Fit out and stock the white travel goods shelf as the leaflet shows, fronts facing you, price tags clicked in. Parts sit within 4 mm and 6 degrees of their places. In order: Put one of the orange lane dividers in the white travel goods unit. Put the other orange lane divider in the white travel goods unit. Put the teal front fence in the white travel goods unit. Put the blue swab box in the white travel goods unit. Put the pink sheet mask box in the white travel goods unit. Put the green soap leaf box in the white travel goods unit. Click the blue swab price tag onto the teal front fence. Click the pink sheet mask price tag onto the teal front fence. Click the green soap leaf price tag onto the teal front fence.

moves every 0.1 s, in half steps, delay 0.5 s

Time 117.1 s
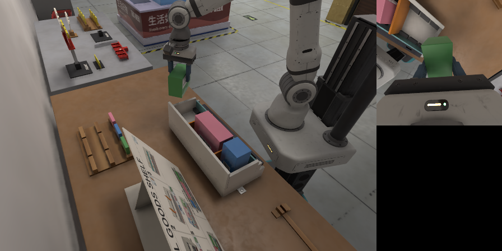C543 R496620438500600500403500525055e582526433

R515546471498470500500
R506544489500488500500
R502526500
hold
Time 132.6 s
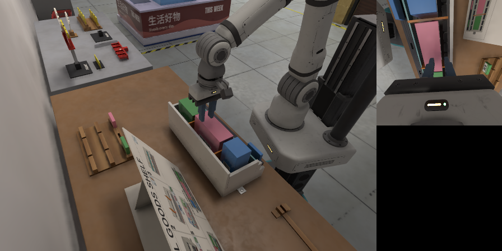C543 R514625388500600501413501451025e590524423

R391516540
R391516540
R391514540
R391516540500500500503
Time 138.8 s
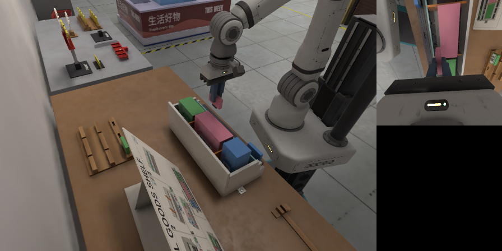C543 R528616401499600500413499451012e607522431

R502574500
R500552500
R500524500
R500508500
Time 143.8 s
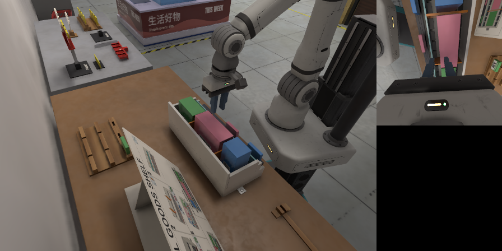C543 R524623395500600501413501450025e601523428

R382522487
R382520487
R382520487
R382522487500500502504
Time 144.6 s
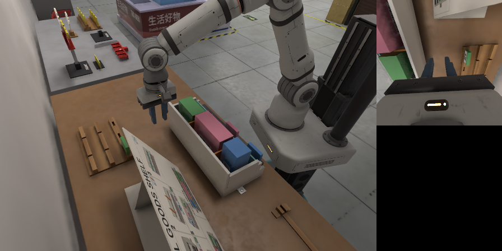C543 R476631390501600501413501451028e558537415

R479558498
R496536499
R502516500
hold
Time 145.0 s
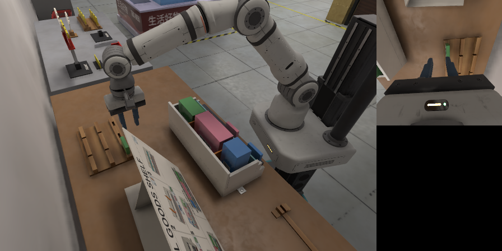C543 R452636388501600501413501451032e539553411

R500500500
hold
R500508502
R502524502
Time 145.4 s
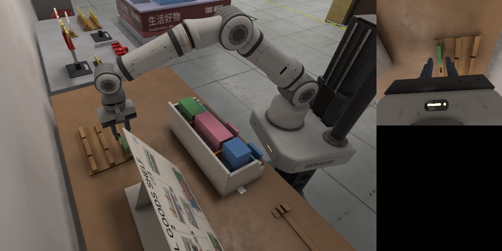C543 R446648388500600500413500451032e532561410

R500536502
R500540500502500500500
R500536500
R500532500
R500520502
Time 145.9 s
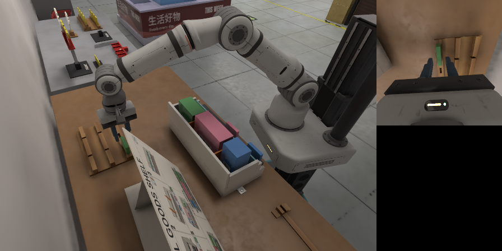C543 R446649387500600500413500451032e532561410

hold
R500502500
hold
R500500500500500500468
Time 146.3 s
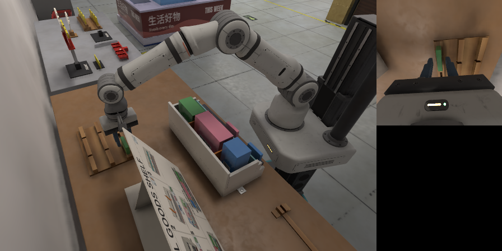C543 R446657388500600501413501451032e530564409

hold
hold
hold
hold
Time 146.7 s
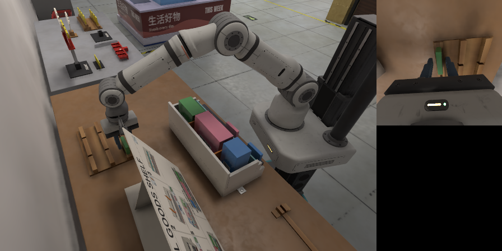C543 R446659388500600501413500451032e529565409

hold
hold
hold
R500474500
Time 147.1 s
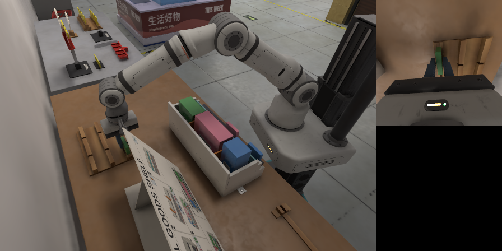C543 R446659388500600501413500451014e529565409

R500446500
R502420500
R504412501
R513408506
R527408514
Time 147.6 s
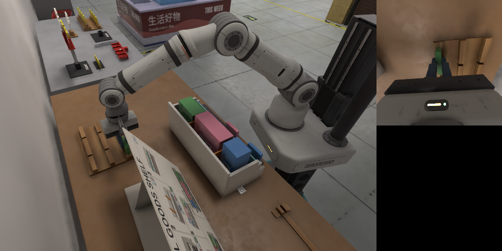C543 R446659388500600501413501451012e529565409

R547418524
R565434533
R583456542
R594474546
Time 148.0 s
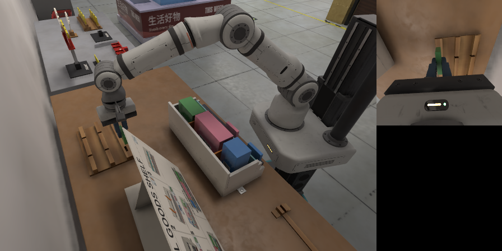C543 R446643388500600501413500451012e533560410

R601488551
R601492551
R601492551
R601492551
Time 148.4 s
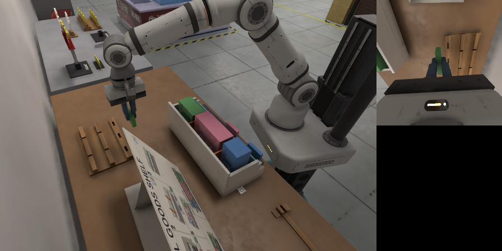C543 R457628393500600501413500451012e543548414

R601492551
R599494551
R599494551
R599492551
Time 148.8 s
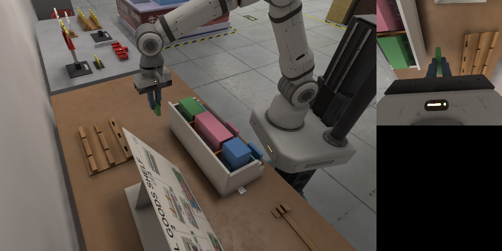C543 R477625403500600501413500451012e560535420

R601494551
R598500550
R587526545
R572554538
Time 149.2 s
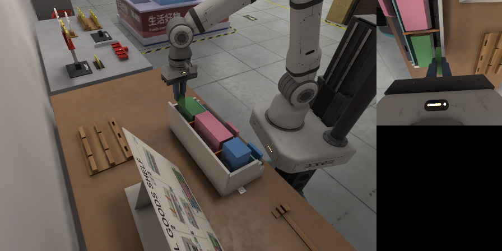C543 R498624414500600501413500451012e579527426

R545576524
R520582511
R505570503
R500548500
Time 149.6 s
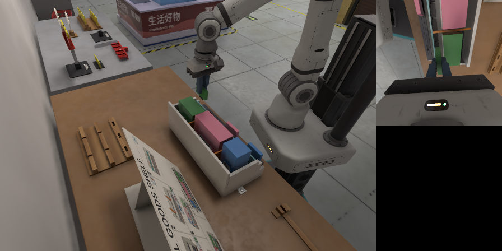C543 R518624424499600501413500451012e599523430

R500524500
R500508500
hold
hold
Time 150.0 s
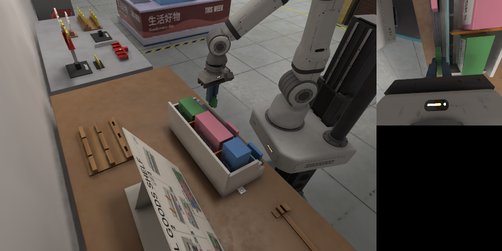C543 R526639428500600501413501451012e601523431

hold
R500506500
R500514500500500502500
R500518500
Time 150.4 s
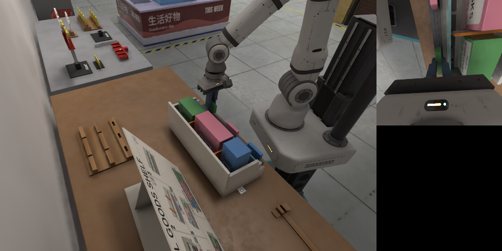C543 R526644428500600501413501451012e596523431

R500516500
R500516500
R500514500
R500508500
hold
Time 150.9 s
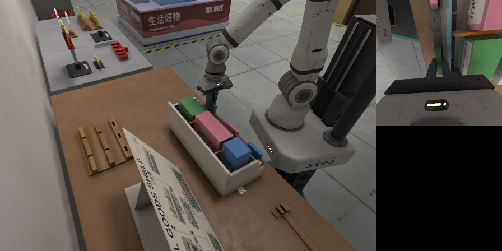C543 R526645428500600501413500451012e595523431

R500504500
hold
hold
R500508500
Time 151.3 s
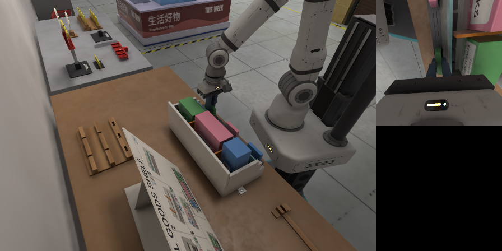C543 R526648428499600501413500451012e592524430

R500512500
R500518500
R500520500
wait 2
R500514500
R500506500
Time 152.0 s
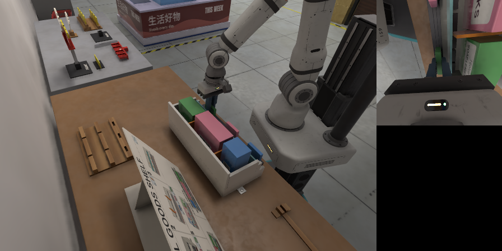C543 R526649428499600501413500451012e592524430

R500500500
R500494500
hold
R500492500
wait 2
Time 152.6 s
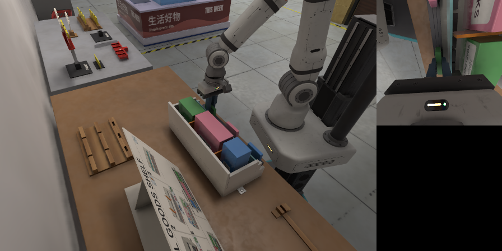C543 R526649428499600501413500451012e592524430

R500492500500500500510
hold
hold
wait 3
R502490500
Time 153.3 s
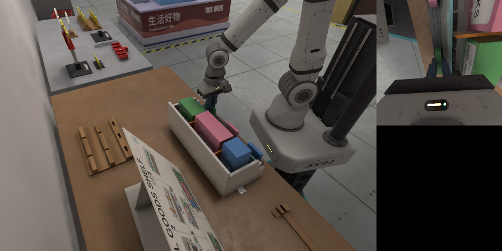C543 R526649428500600501413500451012e592524430

R502468500
R502444502500500500503
R505426503
R514422508500500500515
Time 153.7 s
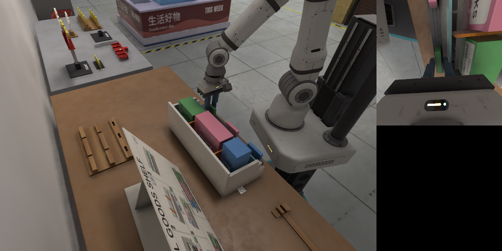C543 R526647428499600501413500451022e593523430

R527426515
R541436523500500500522
R550448528
R547462526500500500514
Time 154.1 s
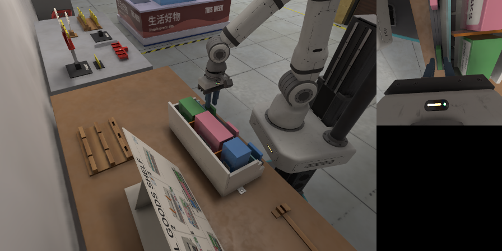C543 R526642428499600501413500451022e598523431

R536474520
R521484513
R509494506
hold
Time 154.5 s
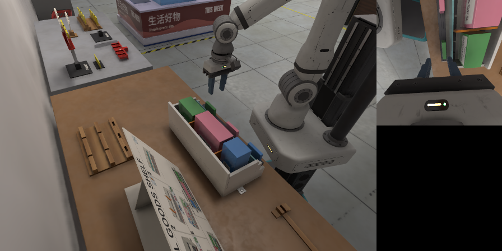C543 R531626431499600501413499451046e613522431

hold
hold
hold
hold
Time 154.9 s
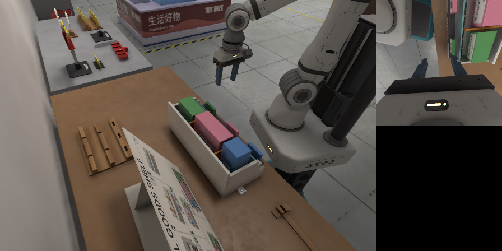C543 R539620435499600501413499451060e625524431

hold
hold
hold
hold
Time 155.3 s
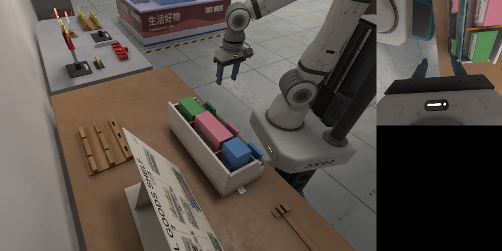C543 R539620435499600501413499451060e625524430

hold
hold
hold
hold
